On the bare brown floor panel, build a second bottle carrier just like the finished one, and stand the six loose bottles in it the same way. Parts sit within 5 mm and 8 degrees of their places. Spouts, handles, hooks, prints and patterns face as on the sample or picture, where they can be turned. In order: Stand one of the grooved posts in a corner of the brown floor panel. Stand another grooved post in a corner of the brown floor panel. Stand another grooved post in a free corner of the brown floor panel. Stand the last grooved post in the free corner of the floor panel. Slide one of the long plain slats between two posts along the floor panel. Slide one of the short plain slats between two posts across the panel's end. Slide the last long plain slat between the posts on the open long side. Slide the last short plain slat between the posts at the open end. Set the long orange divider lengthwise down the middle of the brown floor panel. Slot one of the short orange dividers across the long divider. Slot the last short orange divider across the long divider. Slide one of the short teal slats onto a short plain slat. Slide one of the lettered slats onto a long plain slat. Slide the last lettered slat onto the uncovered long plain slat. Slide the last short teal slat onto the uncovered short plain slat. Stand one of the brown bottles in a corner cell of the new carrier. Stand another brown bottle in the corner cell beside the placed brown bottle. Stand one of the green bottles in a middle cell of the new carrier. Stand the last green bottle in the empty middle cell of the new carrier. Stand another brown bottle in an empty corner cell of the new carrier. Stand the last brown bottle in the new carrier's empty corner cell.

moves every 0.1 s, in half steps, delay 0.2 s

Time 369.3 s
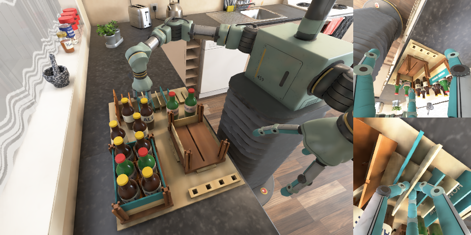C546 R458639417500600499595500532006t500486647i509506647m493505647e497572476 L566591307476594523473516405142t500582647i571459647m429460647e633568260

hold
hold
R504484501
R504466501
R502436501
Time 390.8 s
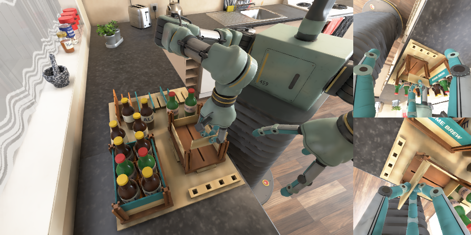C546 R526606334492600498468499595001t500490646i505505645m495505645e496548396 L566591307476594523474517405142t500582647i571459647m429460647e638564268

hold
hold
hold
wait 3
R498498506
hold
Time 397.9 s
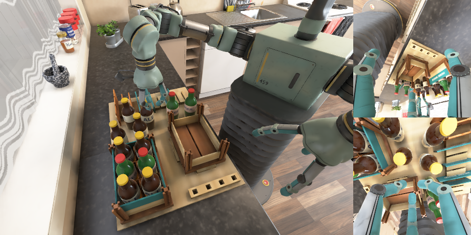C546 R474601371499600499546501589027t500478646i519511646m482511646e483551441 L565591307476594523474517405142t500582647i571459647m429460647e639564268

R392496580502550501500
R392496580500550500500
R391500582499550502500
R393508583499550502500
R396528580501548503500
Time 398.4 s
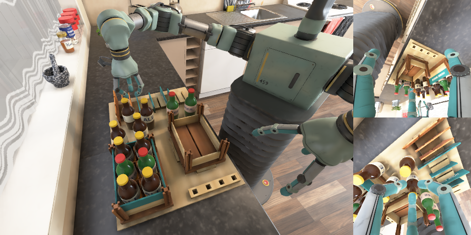C546 R452600387500600500574500567027t500478646i519511646m482511646e483552450 L565591307476594523474517405142t500582647i571459647m429460647e639564268

R403552574502544501500
R418576563502538501500
R438596549500530500500
R459594533499520502500
R479576520
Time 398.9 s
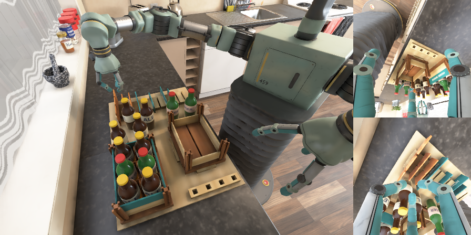C546 R431607403500600500592500540027t500478646i519511646m482511646e482557451 L565591307476594523474517405142t500582647i571459647m429460647e639564268

R492546510
hold
hold
hold
hold
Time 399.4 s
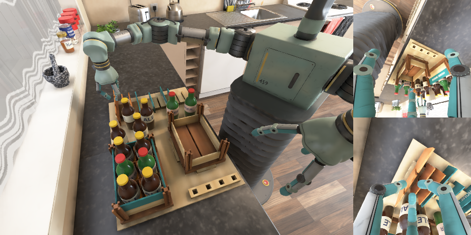C546 R425622407500600500595500532027t500478646i519511646m482511646e481565451 L565591307476594523474517405142t500582647i571459647m429460647e639564268

hold
R504496500
R505496498
hold
R505496498
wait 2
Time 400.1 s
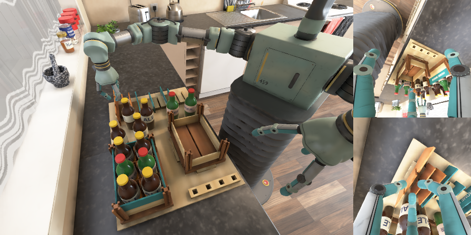C546 R425622407499600500595501532027t500478646i519511646m482511646e481565451 L565591307476594523474517405142t500582647i571459647m429460647e639564268

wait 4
R505510498t500504500i496497500m504497500
R503524497501500498500
R503536497t500504500m504497500
R503538499t500504500i496498500m504498500
R504528500t500504500i496498500m504498500
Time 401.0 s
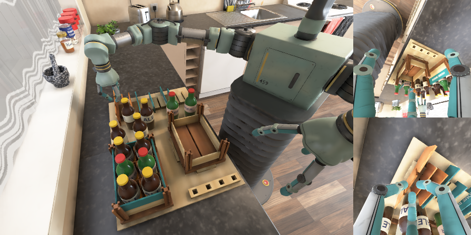C546 R425624406500600500595500532020t500482646i516509646m485509647e481566451 L565591307476594523474517405142t500582647i571459647m429460647e639564268

Rt500504500i496498500m504498500
Rt500504500i496497500m504497500
Rt500504500i496497500m504497500
Rt500499500i496497500m505497500
Ri495497500m500500499
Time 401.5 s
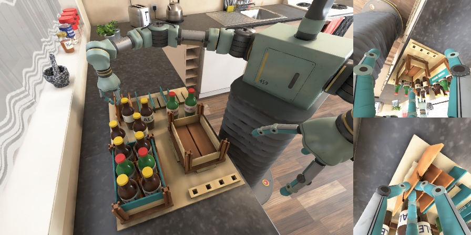C546 R425629406500600500595500532010t500487646i511507647m489506647e480569450 L565591307476594523474517405142t500582647i571459647m429460647e639564268

Ri495497499
Rt500502500i498499499m502498499
Rt500512494i486492490m516491491
Rt500523487i475485478m528484479
Rt500528481i468481469m533481469
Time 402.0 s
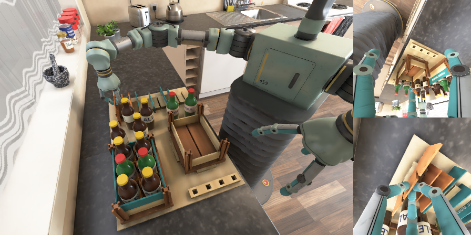C546 R425629406500600500595500532005t500486647i506504647m492505646e480569450 L565591307476594523474517405142t500582647i571459647m429460647e639564268

Ri469482470
R504488501m531482470
R504476501
R502450501t500526483
R503424499
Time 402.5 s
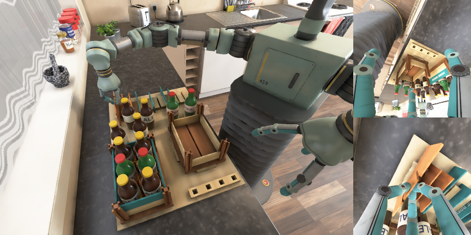C546 R425629406500600500595500532000t500489645i505503645m495503645e480569450 L565591307476594523474517405142t500582647i571459647m429460647e639564268

R503394499
R505370498
R510356497
R518350492
R534358483502500501500
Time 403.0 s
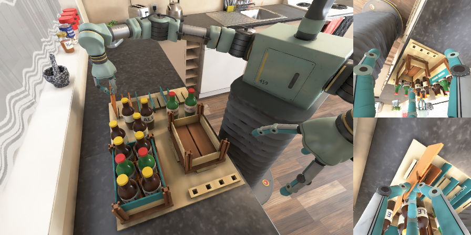C546 R425614406500600500595500532000t500489645i505503645m495504645e481561449 L565591307476594523474517405142t500582647i571459647m429460647e639564268

R558370471
R583394457
R606420447
R623450438502500501500
R631474433e503496510
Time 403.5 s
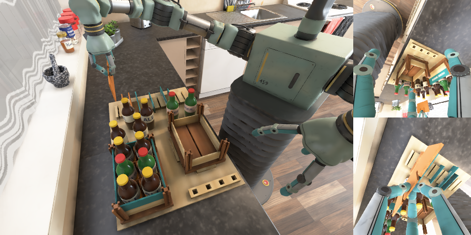C546 R434586401500600501595500532000t500489645i505503645m495504645e485545446 L565591307476594523474517405142t500582647i571459647m429460647e639564268

R634490432
R634496430
R634498430
R634498430503500499500
R634498430
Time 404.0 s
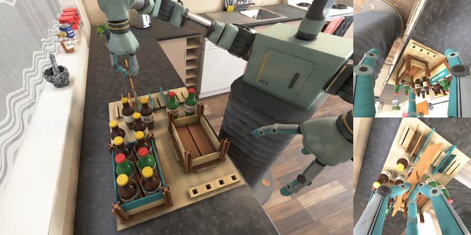C546 R460581387499600502595501532000t500489645i505503645m495504645e486543449 L565591307476594523474517405142t500582647i571459647m429460647e639564268

R634498430
R634500430
R634502432
R631514433500500500500
R626532435
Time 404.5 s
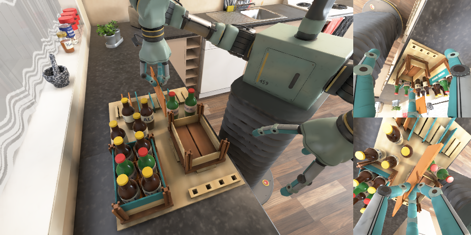C546 R487581372499600503595500532000t500489645i505503645m495504645e486543440 L566591307476594523474517405142t500582647i571459647m429460647e639564268

R617556440
R606580447501500498500e496568406
R590598456e494584416
R571612465
R549604478500500500500
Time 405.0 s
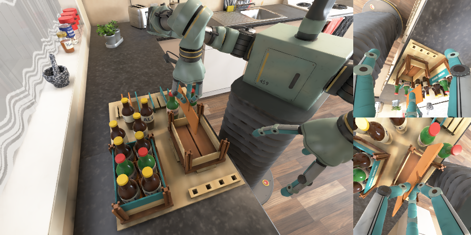C546 R511591360498600504595500532000t500489645i505503645m495504645e486548422 L566591307476594523474517405142t500582647i571459647m429460647e638564268

R528582489
R511550498
R506524502
hold
hold
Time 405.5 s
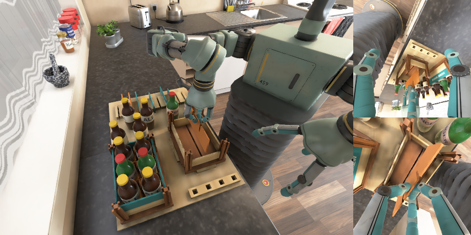C546 R519609355498600504595500532000t500489645i505503645m495504645e485563413 L566591307476594523473517405142t500582647i571459647m429460647e638564268

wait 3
R499498504
hold
R498498506
hold
hold
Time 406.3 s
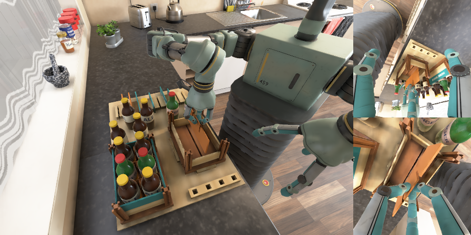C546 R519610356498600504595500532000t500489645i505503645m495504645e484564413 L566591307476594523474517405142t500582647i571459647m429460647e639564268

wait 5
R501504503
R501512503
R501520503499500497500
R502522501
R502526501
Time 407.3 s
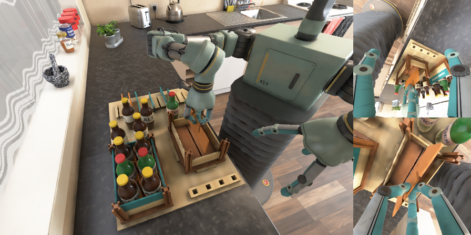C546 R518610356498600504595500532000t500489645i505503645m495504645e484564413 L566591307476594523474517405142t500582647i571459647m429460647e639564268

R502530501
R501536503
R499538504
R499536504
R500530504
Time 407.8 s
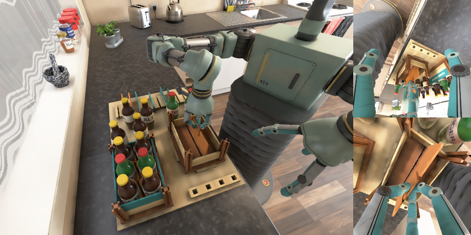C546 R519616356500600504595499532000t500489645i505503645m495504645e484569413 L566591307476594523474517405142t500582647i571459647m429460647e639564268

R501522503
R501516503
R503510503
R503506503499500502500
R505502504
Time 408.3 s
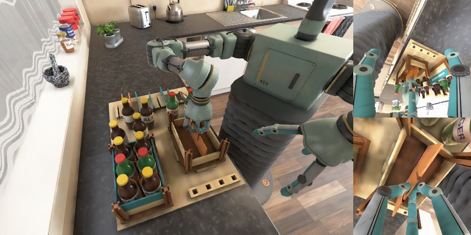C546 R518623356500600504595499532000t500489645i505503645m495504645e483573414 L566591307476594523474517405142t500582647i571459647m429460647e639564268

R505500504
hold
hold
R502500501
R500502500
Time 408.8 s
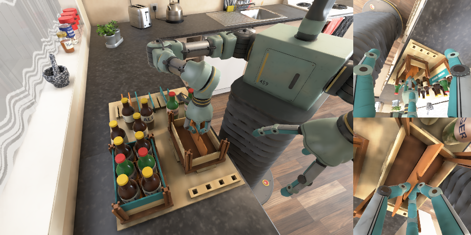C546 R519624356499600503595500532000t500489645i505503645m495503645e483574414 L566591307476594523474517405142t500582647i571459647m429460647e639564268

R500504500
R500504500498500499500
R499504502
R500504504496500499500
R500504504494500498500
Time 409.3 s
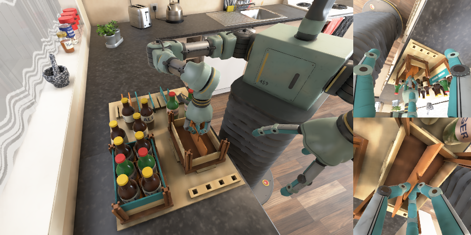C546 R519625356499600503595500532000t500489645i505503645m495503645e483575414 L566591307476594523474517405142t500582647i571459647m429460647e638564268

R500502506494500498500
R500500506
hold
hold
hold
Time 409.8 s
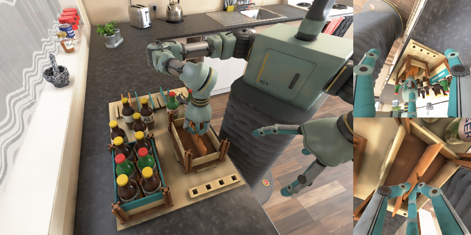C546 R518626356500600500595500532000t500489645i505503645m495504645e483576416 L566591307476594523474517405142t500582647i571459647m429460647e639564268

R501504503
R501508503
R501512503
R501508503
hold
R501500503
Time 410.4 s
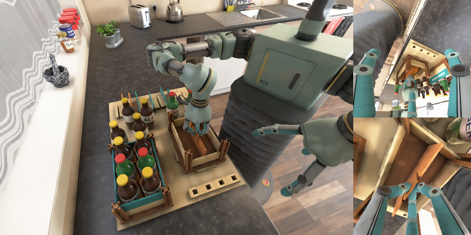C546 R518627356500600500595500532000t500489645i505503645m495503645e483577416 L566591307476594523474517405142t500582647i571459647m429460647e639564268

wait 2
Rt500514492i483490487m517490487
Rt500499500i499500500m501500500
Rt500499500i501501500m499501500
Rt500498500i502501500m498501500
Rt500497499i503501499m497501499
R501500503t500492500i509505500m491504500
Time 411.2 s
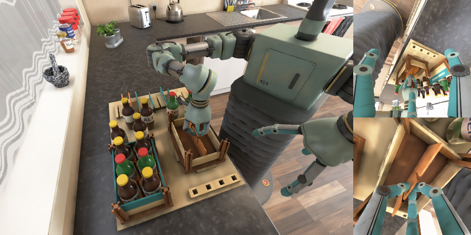C546 R518628356500600500595500532003t500487646i506504646m494504646e483578416 L566591307476594523474517405142t500582647i571459647m429460647e638564268

Rt500489501i510505501m490505501
Rt500494501i509505501m491505501
Rt500500501
Rt500502500
hold
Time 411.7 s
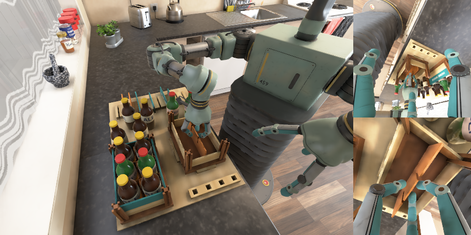C546 R518628356500600500595500532025t500476646i516510646m484510646e483578416 L566591307476594523474517405142t500582647i571459647m429460647e638564268

hold
R501492503
R501482503
R501462503
R499438502
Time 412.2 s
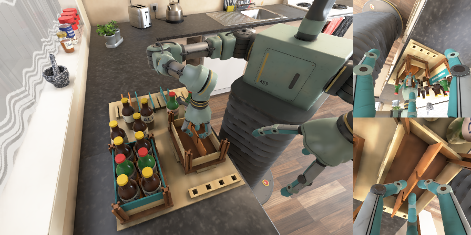C546 R518628356500600500595500532027t500478646i519511646m482511646e483578416 L566591307476594523474517405142t500582647i571459647m429460647e638564268

R488412508
R473392520
R448388535
R425398550
R404422564
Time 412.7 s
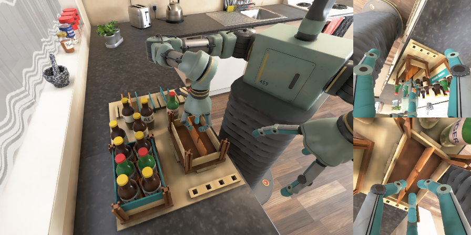C546 R517616357500600500595500532027t500478646i519511646m482511646e483569417 L566591307476594523474517405142t500582647i571459647m429460647e639564268

R391452571
R382476577
R377490579
R377494579
R377496579
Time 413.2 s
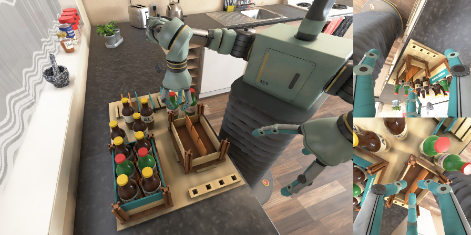C546 R498601369501600500595499532027t500478646i519511646m482511646e481558435 L566591307476594523474517405142t500582647i571459647m429460647e639564268

R379496580
R379498580
R379498580
R380500578
R380508576
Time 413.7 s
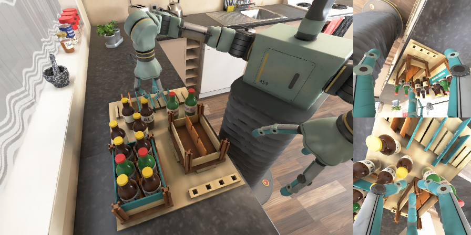C546 R475601383501600500595499532027t500478646i519511646m482511646e483557453 L565591307476594523474517405142t500582647i571459647m429460647e639564268

R383526575
R391548571501500503500
R402572565
R416590555
R431602546
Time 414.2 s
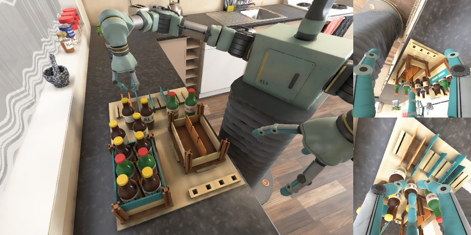C546 R448604400501600500595499532027t500478646i519511646m482511646e484558460 L565591307476594523474517405142t500582647i571459647m429460647e638564268

R448594534
R471574521
R487546510
hold
hold
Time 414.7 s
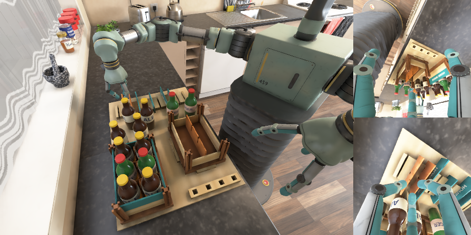C546 R434623409501600500595499532027t500478646i519511646m482511646e482568460 L565591307476594523474517405142t500582647i571459647m429460647e638564268

hold
hold
hold
hold
R505496498
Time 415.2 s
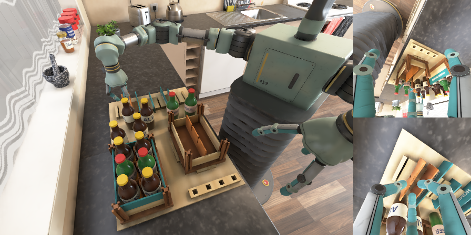C546 R433626409500600500595500532027t500478646i519511646m482511646e482569460 L565591307476594523474517405142t500582647i571459647m429460647e638564268

hold
hold
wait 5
R504510500t500504500i496497500m503498500
R504522500
R504532500t500504500i496497500m503498500
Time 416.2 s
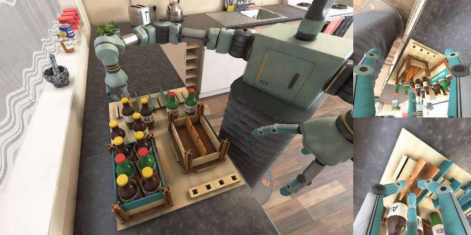C546 R434626409500600500595500532027t500478646i519511646m482511646e482569460 L565591307476594523474517405142t500582647i571459647m429460647e638564268

R503532499t500504500i496498500m503498500
R502522501t500504500i496498500m503498500
Rt500504500i496498500m503498500
Rt500504500i496497500m504498500
Rt500504500i495497500m504498500
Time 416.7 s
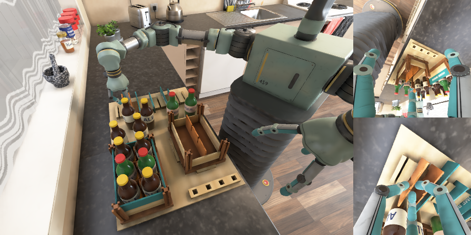C546 R434632408500600500595500532015t500485646i513508647m486508646e482572460 L565591307476594523474517405142t500582647i571459647m429460647e638564268

Rt500501500i499500500m504498500
Rt500499500m504497500
Rm504497500
Rm504497500
Rt500501499i499499499m501499499
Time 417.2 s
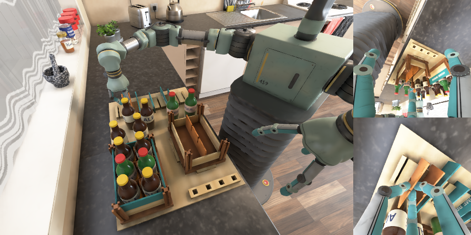C546 R434632409500600500595500532008t500487647i510506647m490506647e482572460 L565591307476594523474517405142t500582647i571459647m429460647e638564268

Rt500513494i486491491m513492491
Rt500523487i474484480m524485479
Rt500529481i469481472m531481470
R504490500t500527481i470482472m530481471
R504476500t500526482
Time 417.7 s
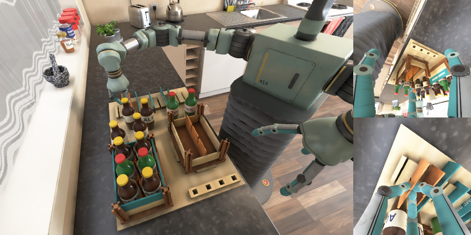C546 R434632409500600500595500532001t500489646i506504645m495504645e482572460 L565591307476594523474517405142t500582647i571459647m429460647e638564268

R504454500m530481471
R504428500
R504400500
R504376500
R505360498
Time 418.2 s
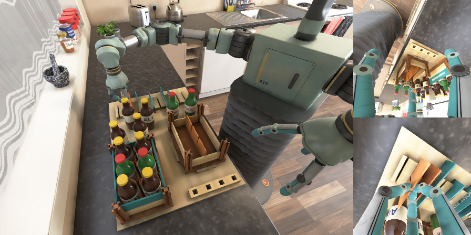C546 R434629409500600500595500532000t500490645i505504644m495504645e482570460 L565591307476594523474517405142t500582647i571459647m429460647e638564268

R510354495500498500500
R522358487500490500500
R542366474500480500500
R563386460500470500500
R580414448502460501500
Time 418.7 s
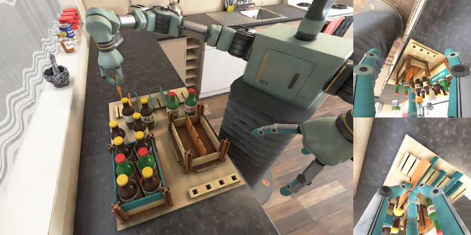C546 R435601408500600500594500533000t500490645i505504644m495504645e484556457 L565591307476594523474517405142t500582647i571459647m429460647e638564268

R592446439502454501500
R596472436500450500500
R598488435500450500500
R598494435500450500500
R598498435500450500500
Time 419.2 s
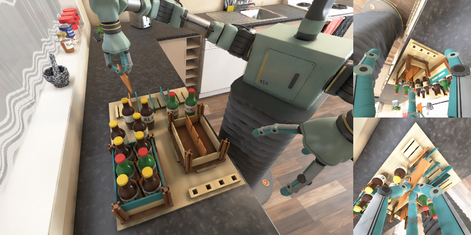C546 R447585399499600501584500554000t500490645i505504644m495504645e486545455 L565591307476594523474517405142t500582647i571459647m429460647e638564268

R598498435501450498500e495502464
R598498435499450497500
R598498435501450498500
R598498435500450500500
R598498435500450500500
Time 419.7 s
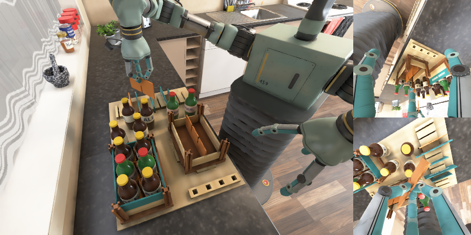C546 R467584386499600501560500580000t500490645i505504644m495504645e486545450 L565591307476594523474517405142t500582647i571459647m429460647e638564268

R597498437498452499500
R597498437499452497500
R597498437499450497500
R598498435501450498500
R598504435500450500500
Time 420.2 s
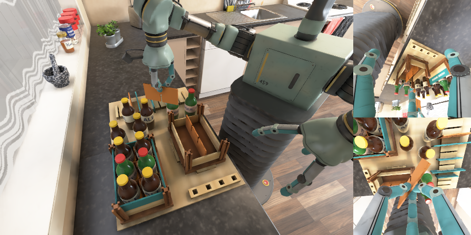C546 R488585371499600500526500597000t500490645i505504644m495504645e486543439 L566591307476594523474517405142t500582647i571459647m429460647e638564268

R598510435500450500500
R595532438500452500500
R590558440498454499500
R580586449499460497500
R565602459499466497500e494574431
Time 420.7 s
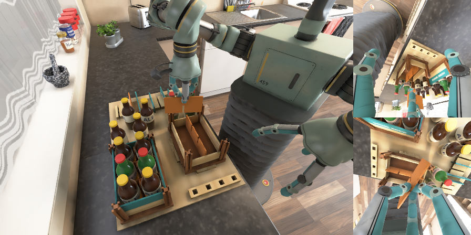C546 R508586357499600501491499600000t500490645i505504644m495504645e488542423 L566591307476594523474517405142t500582647i571459647m429460647e638564268

R545598472500476500500
R527578487500486500500
R512548496
R506522502
R501506503498500499500
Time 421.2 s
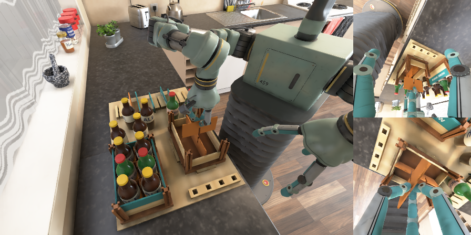C546 R519603349500600501470499595000t500490645i505504644m495504645e487554410 L566591307476594523474517405142t500582647i571459647m429460647e638564268

hold
hold
hold
hold
R500498504
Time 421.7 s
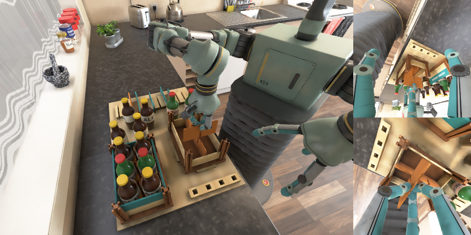C546 R520608348500600500468500595000t500490645i505504644m495504645e487556410 L566591307476594523474517405142t500582647i571459647m429460647e639564268

R500498506
hold
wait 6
R500498506499498502500
R499500508
hold
